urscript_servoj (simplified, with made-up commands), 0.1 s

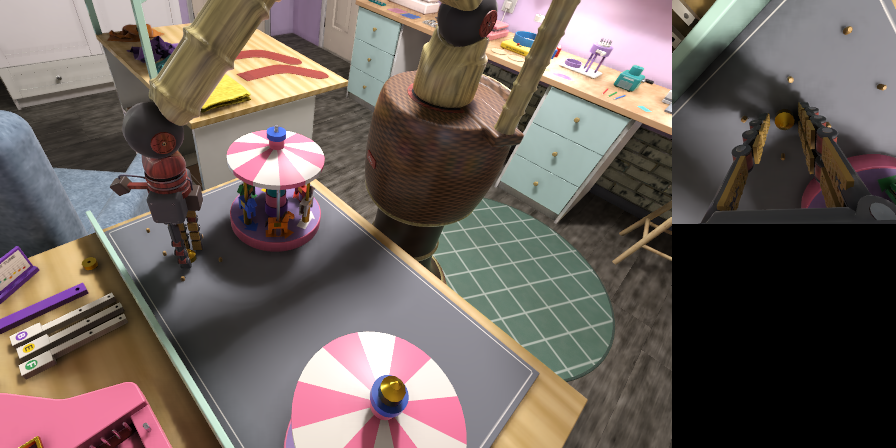R joints -20 46 29 60 -1 44 -146, 722 250 34, -1 0 -100, -22 -98 0, 38. Torso joints 249. Camera 638 780 618, -29 -66 -70, -95 29 12
servoj([-0.3553, 0.8097, 0.5036, 1.0407, -0.0097, 0.7700, -2.5569])
rq_move(181)
set_torso([0.249])

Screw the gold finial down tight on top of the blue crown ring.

servoj([-0.3551, 0.8099, 0.5045, 1.0410, -0.0097, 0.7674, -2.5559])
rq_move(220)
